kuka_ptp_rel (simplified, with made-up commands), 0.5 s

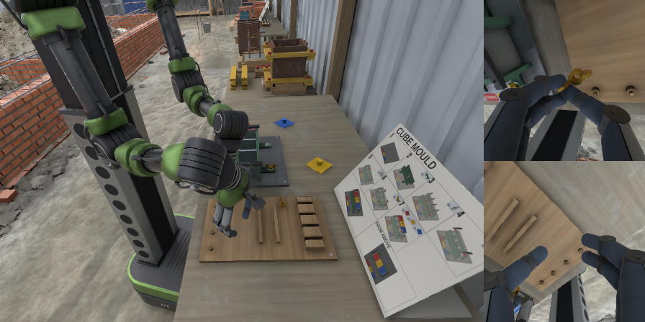R joints 24 7 105 42 -105 105, 494 -324 1013, 0 0 -100, -42 -91 0, 39, tips 0 -29 145, 12 28 147, -12 28 146. L joints -46 19 78 20 -89 134, 404 -131 944, -9 35 -93, -12 -93 -34, 0, tips 0 5 144, 12 -7 146, -12 -3 144. Torso joints 772. Base. Camera 637 -702 1500, -25 76 -60, 96 27 -6

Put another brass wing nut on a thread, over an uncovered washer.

R: PTP_REL {A1 0.12, A2 0.08, A3 -0.17, A4 0.05, A5 -0.01, A6 -0.12}
R: GRIP(39.2)
L: PTP_REL {A1 13.34, A2 -10.15, A3 18.66, A4 1.27, A5 -10.90, A6 -7.71}
